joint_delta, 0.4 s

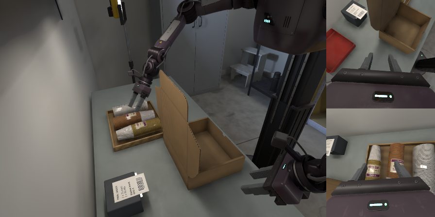R joints 76 40 -114 68 -14 -2 -66, 691 -216 141, 60 29 -75, 19 -96 -22, 80. L joints 15 67 -17 85 -69 12 -153, 496 369 215, 30 -55 -78, -88 -47 -1, 45. Torso joints 900. Base. Camera 776 568 647, -24 -79 -56, -94 33 -6

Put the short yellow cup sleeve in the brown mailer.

R463342530343392485591500 L510497494495491497499500 B500500500
